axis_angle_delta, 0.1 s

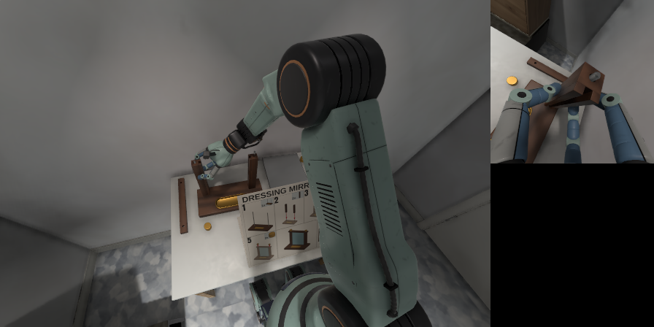R 471 230 196, 4 76 -64, 100 -4 2, 17, tips 0 -27 146, 6 8 142, -9 8 143. Base. Camera 45 188 758, 58 -18 -80, -30 -96 0

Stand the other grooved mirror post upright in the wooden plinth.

position: -0.1 0.0 -1.6; rotation: -0.62 -0.55 -0.56 0.2; gripper: 0.2; thumb: 0.0 3.2 -1.8; index: -0.2 -2.2 -0.9; middle: 0.2 -2.0 -0.7
